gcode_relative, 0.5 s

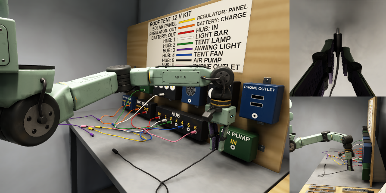R 791 -117 86, 11 1 -99, 1 -100 -1, 12. Base. Camera 225 -441 350, 58 80 -16, 81 -58 5

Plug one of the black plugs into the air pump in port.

G91 G1 X33.5 Y-3.9 Z-15.8 A-0.3 B0.0 C-0.8 S0.0
